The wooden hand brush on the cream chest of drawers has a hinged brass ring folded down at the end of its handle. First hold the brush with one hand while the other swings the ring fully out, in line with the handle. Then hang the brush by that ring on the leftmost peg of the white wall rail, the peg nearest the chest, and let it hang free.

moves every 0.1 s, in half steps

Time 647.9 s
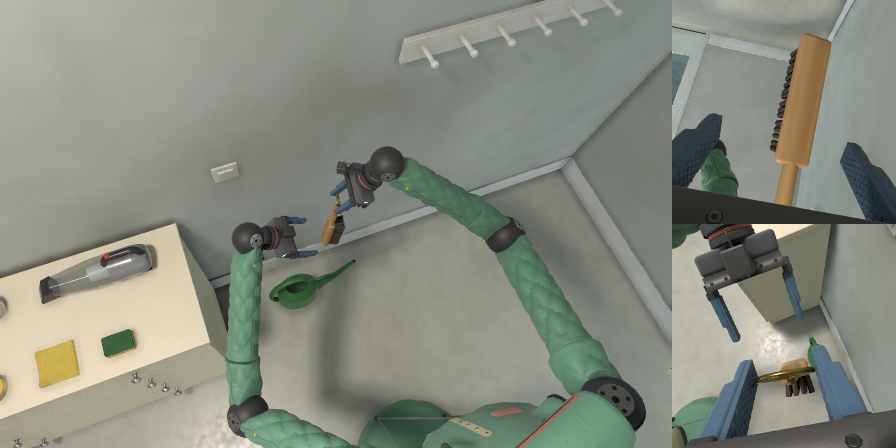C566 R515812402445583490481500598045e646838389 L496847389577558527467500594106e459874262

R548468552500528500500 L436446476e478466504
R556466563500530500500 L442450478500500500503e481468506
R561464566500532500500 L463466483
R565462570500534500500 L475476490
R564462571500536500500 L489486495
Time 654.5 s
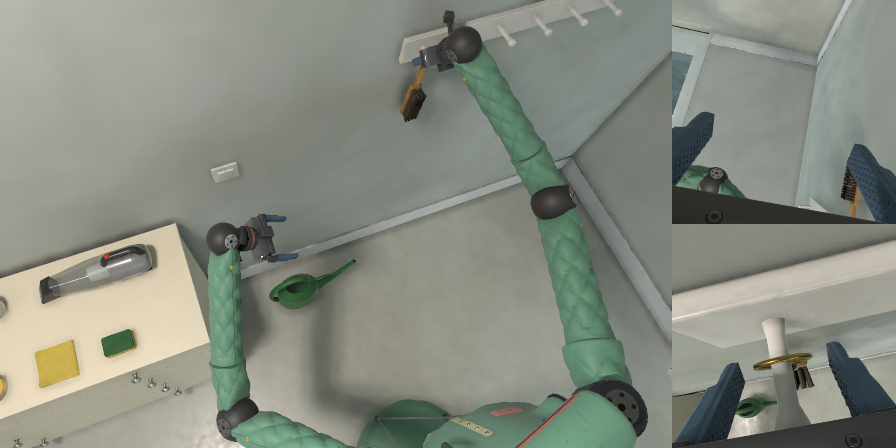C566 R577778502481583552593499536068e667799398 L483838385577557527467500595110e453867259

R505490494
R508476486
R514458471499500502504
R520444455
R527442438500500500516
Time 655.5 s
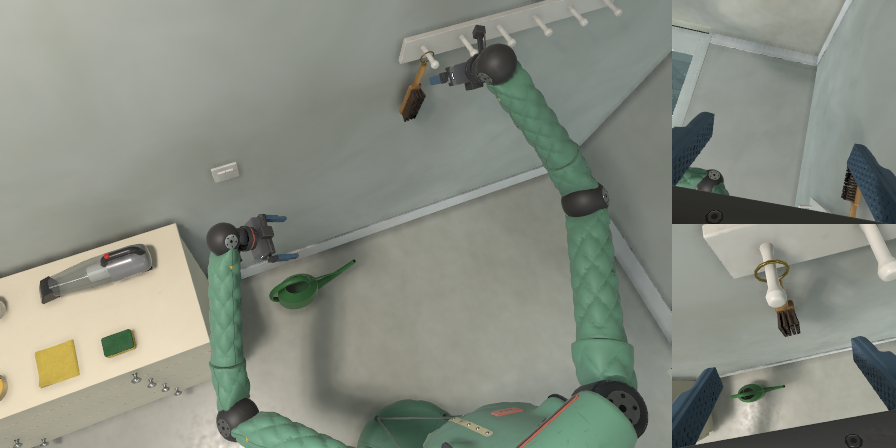C566 R589760472480583553593499536106e686794398 L483838385577557527467500594110e453867259

R531482431497498500504e557460492
R522488449e543464492
R514492471e518476496
Re504490498
hold
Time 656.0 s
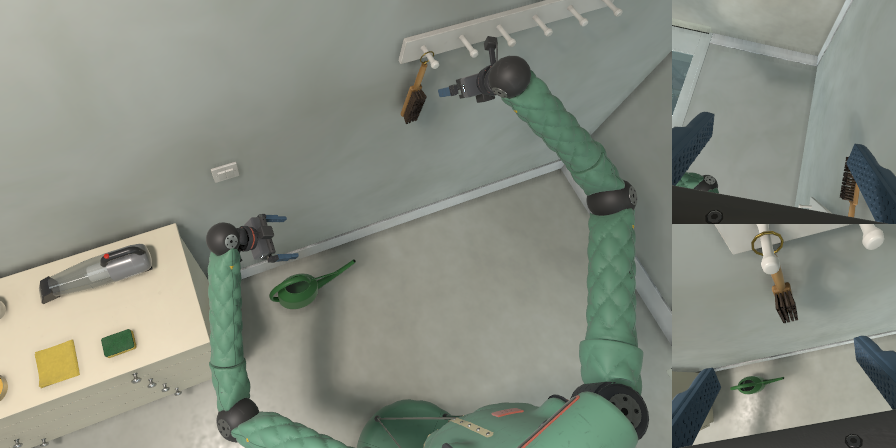C566 R593758462480583552593499537110e699786395 L483838385577557527467500595110e453867259

R503500500500500500500
hold
hold
hold
R504496495
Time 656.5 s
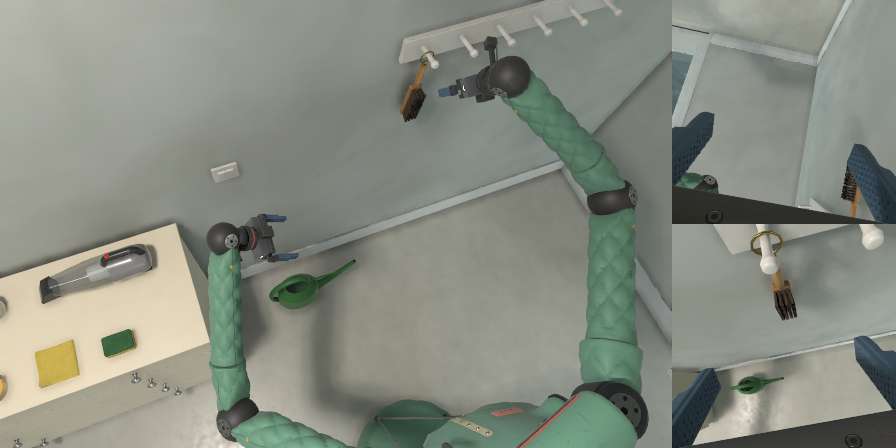C566 R593758462480583552593499537110e700786395 L484838385577557527467500595110e453867259

hold
hold
hold
hold
hold
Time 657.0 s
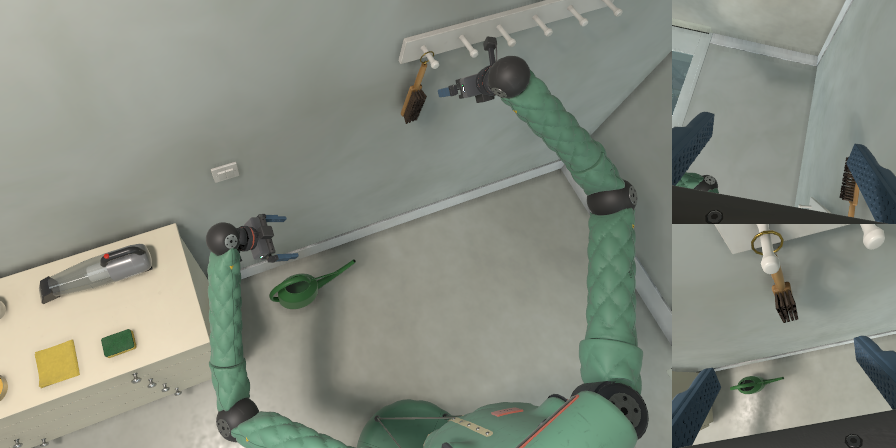C566 R593758462480583552593499537110e700786395 L483838385577557527467500595110e453867259

hold
hold
hold
hold
hold
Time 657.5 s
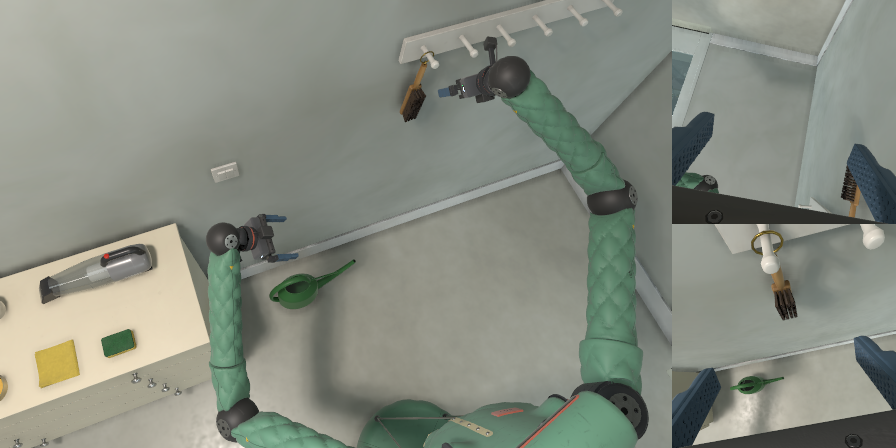C566 R593758462480583552593499537110e700786395 L483838385577557527467500594110e453867259

hold
hold
hold
hold
hold
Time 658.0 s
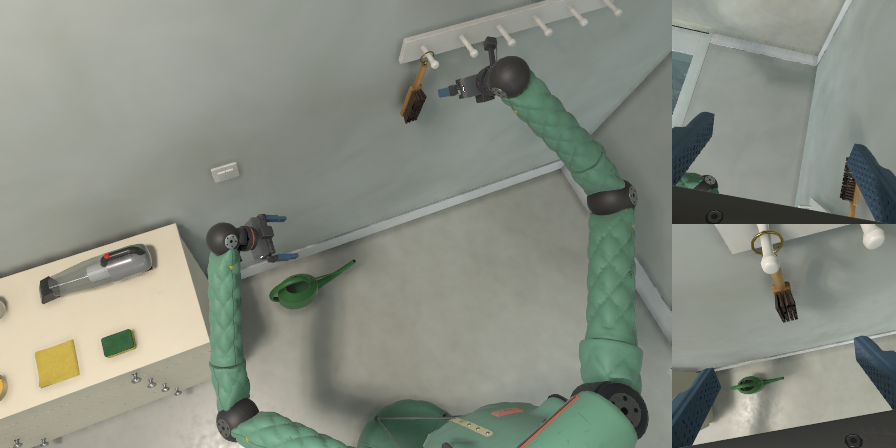C566 R593758462480583552593499537110e700786395 L483838385577557527467500594110e453867259

hold
hold
hold
hold
hold
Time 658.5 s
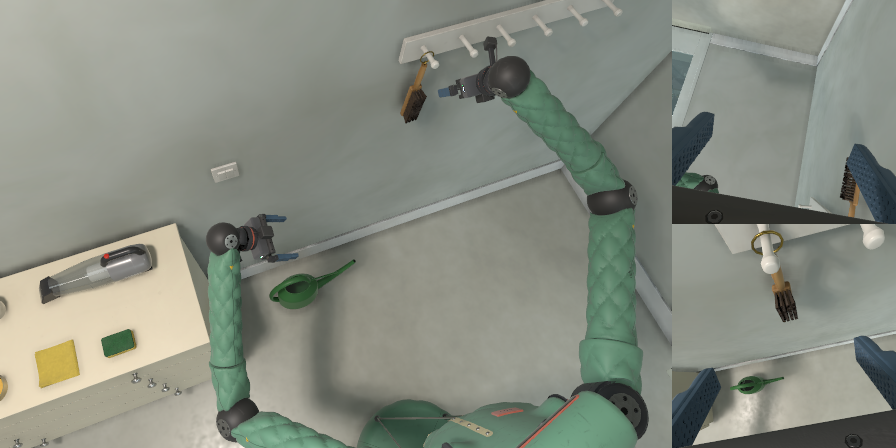C566 R593758462480583552593499537110e700786395 L483838385577557527467500594110e453867259

done
